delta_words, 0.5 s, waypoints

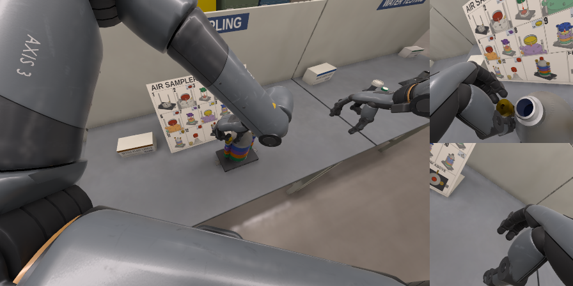R 434 348 340, 0 100 1, -18 -1 98, 65, tips 17 6 123, 27 88 125, 6 88 125, -13 41 67. L 51 414 319, 0 100 0, 91 0 -42, 36, tips 17 -21 124, 26 -73 125, 6 -73 125, -13 -40 67. Base. Camera 585, 0 81 58, 100 0 0

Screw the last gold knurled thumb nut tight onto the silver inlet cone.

R left 1 ccw 1 open 1t500500500i500500500m500500500r500500499 L down 1 away 1 close 10t500495500i499506500m500505500r500500501 B500500500
